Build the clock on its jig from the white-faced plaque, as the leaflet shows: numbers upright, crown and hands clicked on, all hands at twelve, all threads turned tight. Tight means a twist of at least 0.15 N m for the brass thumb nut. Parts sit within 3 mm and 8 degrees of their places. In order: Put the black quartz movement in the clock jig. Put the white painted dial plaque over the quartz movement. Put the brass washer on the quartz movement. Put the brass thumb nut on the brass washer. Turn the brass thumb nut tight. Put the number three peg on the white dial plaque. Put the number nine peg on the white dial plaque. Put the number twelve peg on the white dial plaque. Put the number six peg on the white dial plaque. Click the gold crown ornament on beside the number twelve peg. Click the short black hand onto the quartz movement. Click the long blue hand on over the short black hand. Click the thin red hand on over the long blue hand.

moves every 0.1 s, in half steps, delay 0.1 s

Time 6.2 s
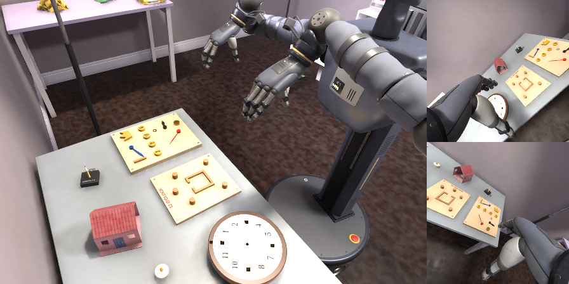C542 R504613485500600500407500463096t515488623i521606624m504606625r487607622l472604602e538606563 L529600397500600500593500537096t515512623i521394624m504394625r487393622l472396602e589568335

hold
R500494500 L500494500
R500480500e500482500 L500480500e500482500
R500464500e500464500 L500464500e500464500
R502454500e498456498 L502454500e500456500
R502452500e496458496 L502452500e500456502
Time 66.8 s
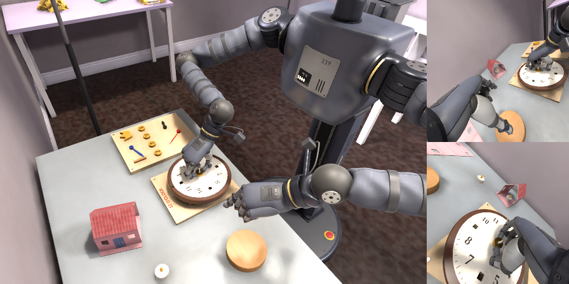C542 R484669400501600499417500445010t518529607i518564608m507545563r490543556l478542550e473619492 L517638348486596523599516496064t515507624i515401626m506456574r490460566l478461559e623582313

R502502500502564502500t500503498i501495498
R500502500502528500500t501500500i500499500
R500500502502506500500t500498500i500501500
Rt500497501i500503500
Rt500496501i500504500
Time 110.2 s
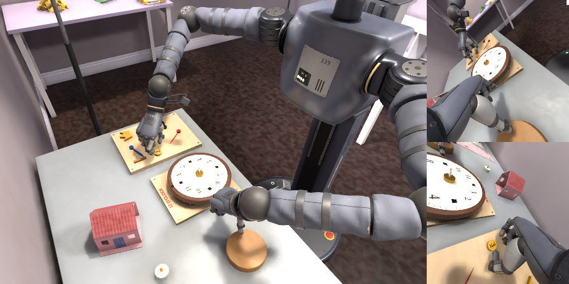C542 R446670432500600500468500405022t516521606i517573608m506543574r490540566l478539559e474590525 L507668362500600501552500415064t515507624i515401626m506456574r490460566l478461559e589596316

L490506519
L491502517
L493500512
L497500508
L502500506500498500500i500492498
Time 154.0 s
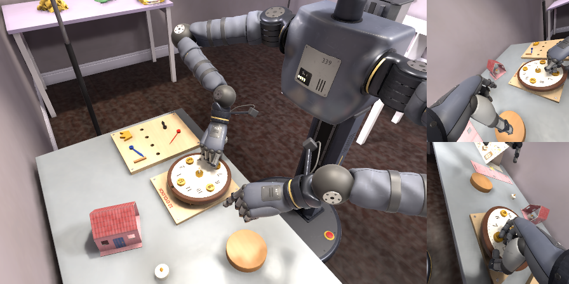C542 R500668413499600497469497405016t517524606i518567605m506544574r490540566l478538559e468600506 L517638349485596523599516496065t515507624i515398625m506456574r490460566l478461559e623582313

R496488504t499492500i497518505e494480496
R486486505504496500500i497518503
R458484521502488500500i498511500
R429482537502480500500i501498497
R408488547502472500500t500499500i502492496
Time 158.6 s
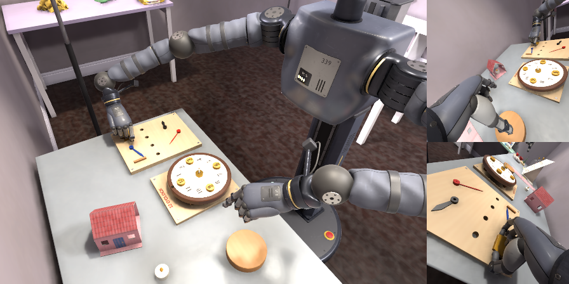C542 R414678455500600500553500415023t516520606i517573607m507544565r490540558l479540553e467603496 L517638348485596523599516496065t515507624i515398625m506456574r490460566l478461559e623581313

R500492500
R500480500t500506499i501494499m500501499r500501499l500501499
R511456487t500504499i500496500
R525430468t500503499i500497500m500501500r499502499l500501500e498450548
R545428439m500500501r499501500e497446540
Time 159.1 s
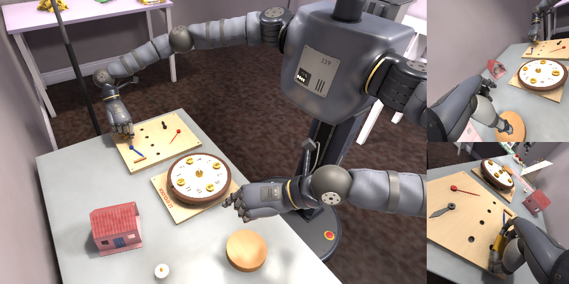C542 R415673454500600500553500415024t516520607i516573607m506545563r490542557l478541551e467599501 L517638348485596523599516496065t515507624i515398625m506456574r490460566l478461559e623581313

R563452413r500500501
R574476397m500500501l501500501
R576492394e497490488
R576498394m500500501e491492467
R576498394i501496498e493494461
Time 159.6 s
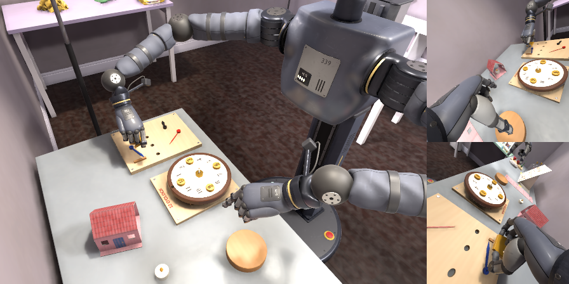C542 R434662428500600500553500415024t516520607i516573608m506545564r490542558l479542552e467591505 L517638348485596523599516496065t515507624i515398625m506456574r490460566l478461559e623581313

R576500394e494498453
R576500394i500497499e493496441
R576500396e493496431
R574500397e497498430
R565502413e501500436
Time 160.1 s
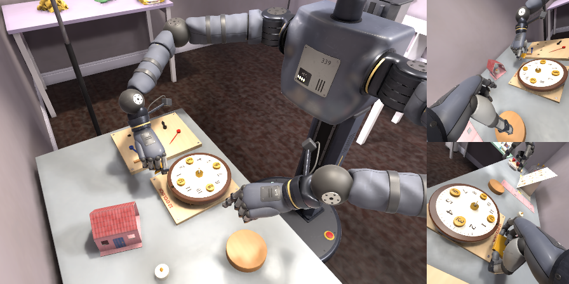C542 R455662399500600500553500415024t516520606i516574607m506545565r490542558l479542552e465589490 L517638348485596523599516496065t515507624i515398625m506456574r490460566l478461559e623581313

R547504435e502500446
R527508462e503504466
R511514487
R502514498
R498512502
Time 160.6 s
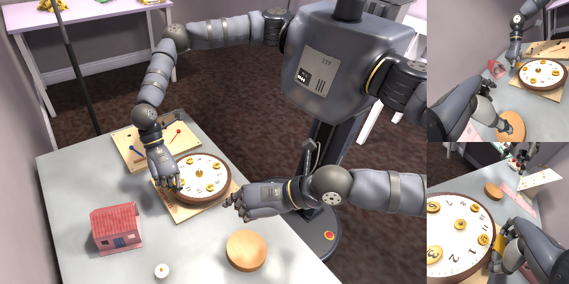C542 R464664386500600500553500415024t516520606i516574607m506545565r490542558l479542552e465590478 L517638348485596523599516496065t515507624i515398625m506456574r490460566l478461559e623581313

R500508502
hold
R500500500
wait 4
R498502500500498500500i500496499
R498504500t501504499i501495499m500500499
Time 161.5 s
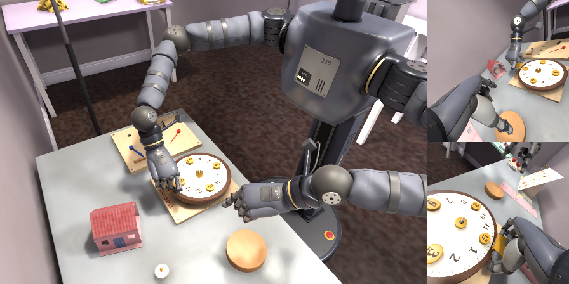C542 R464666386500600500553500415024t516520606i516574607m506545565r490542558l479542552e465591478 L517638348485596523599516496065t515507624i515398625m506456574r490460566l478461559e623581313

R498506500500498500500t501506499i501494499r499501499l500500499
R500506500m500500498
R502504502t500506499i501494498
R502504504
Rr500500499
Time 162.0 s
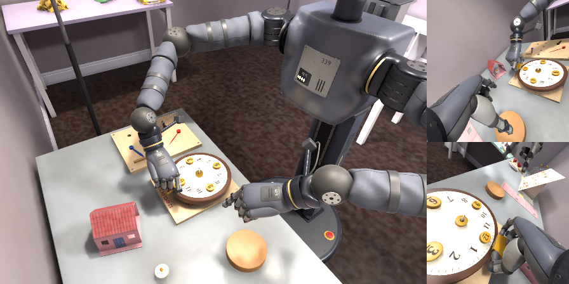C542 R464667386500600500554500416024t517520607i517573608m506545563r489543557l478542552e465592477 L517638348485596523599516496065t515507624i515398625m506456574r490460566l478461559e623581313

R500504502
hold
R500502500
R500502498
R500502498
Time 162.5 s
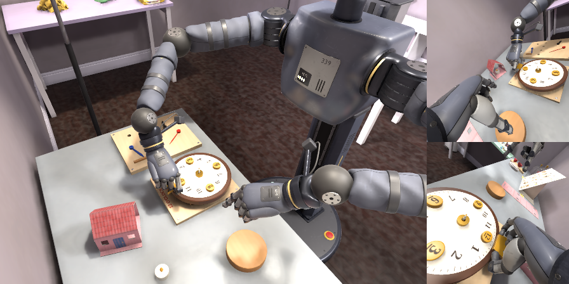C542 R464668387500600500554500416024t517520607i517573607m506545563r490543556l478542551e465593477 L517638348485596523599516496065t515507624i515398625m506456574r490460566l478461559e623581313

R500502500
hold
hold
hold
R500504500t500507498i501493498
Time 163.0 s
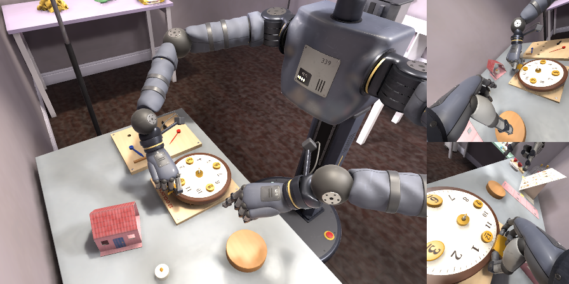C542 R464668387500600500554500416024t517520607i517573607m506545563r490543556l478542551e465593477 L517638348485596523599516496065t515507624i515398625m506456574r490460566l478461559e623581313

R500510500t500508498i501492498
R500514502
R500516502
R498520504t500510498i501490497
R498522504t501511498i502489497
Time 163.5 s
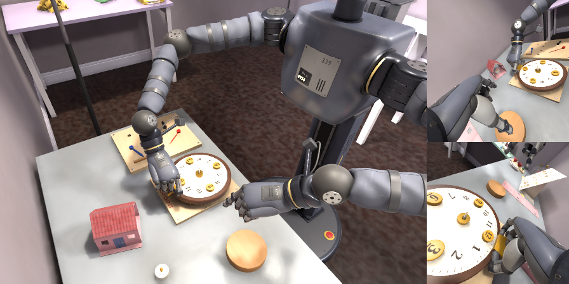C542 R464670387500600499554499416023t517520606i517573607m506545563r490543556l478542551e466594477 L517638348485596523599516496065t515507624i515398625m506456574r490460566l478461559e623581313

Rt501513498i502488497
Rt501514497i502487496
Rt501516496i502485495
hold
Rt500512498i501488497
R500512504t500504499i500496499
R500506504t500499500i500501500
R500502502t499498500i500502500
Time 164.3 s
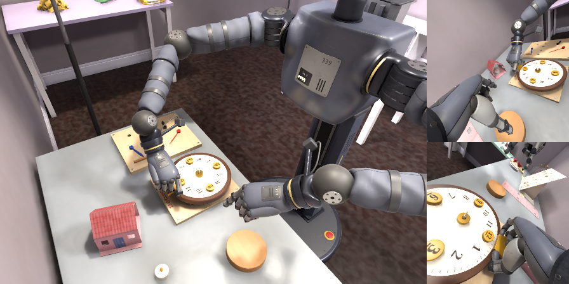C542 R464670387500600499554499416023t517521605i517573606m506545563r490543556l478542551e466595477 L517638348485596523599516496065t515507624i515398625m506456574r490460566l478461559e623581313

R500498500t498496501i500503501
R500494500t499496501i500503501
R500490500t500496501i500503501
R500482500i499502501m500499504r500498502l500499502
R498474502t500499501m500500506r500499504l500499503e496478500
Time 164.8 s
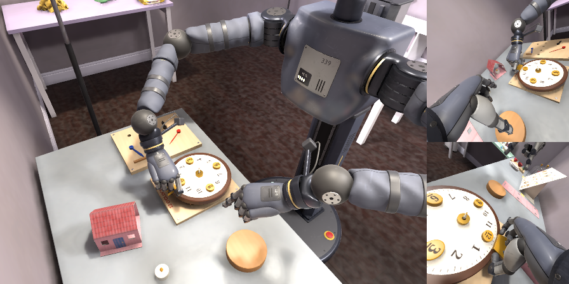C542 R464669387500600500554500416029t516517607i517577607m506545563r490543556l478542551e466594477 L517638348485596523599516496065t515507624i515398625m506456574r490460566l478461559e623581313

R489480517m500500506l501497504
R479494533i500501500m500500506r500499506l501499505
R480504531m500499505
R486508523r500499505l500501503
R493516512t500499500m500500502r500500502l500500502
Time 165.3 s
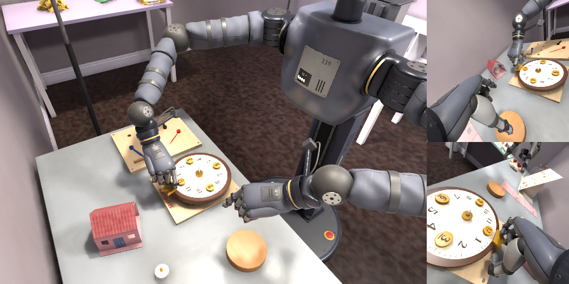C542 R460666392500600500554500416031t516516608i516579608m506544572r490540563l479539557e465591482 L517638348485596523599516496065t515507624i515398625m506456574r490460566l478461559e623582313

R498522502
R500524500r500500501
R500528504i499501502
R498526504i499502504
Ri499503505
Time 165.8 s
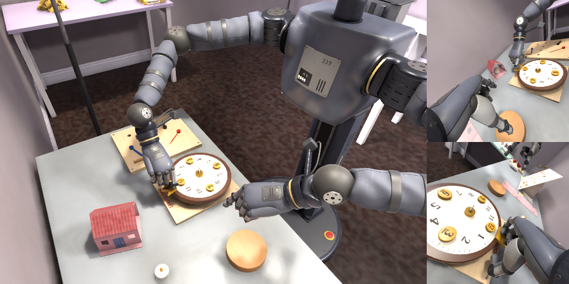C542 R460668393500600499554499416031t516515608i517577605m506544574r490540566l478539559e465594483 L517638348485596523599516496065t515507624i515398625m506456574r490460566l478461559e623582313

Ri499504506
Ri498505507
R498522506
R498510506i498506507
R496496506i498507507
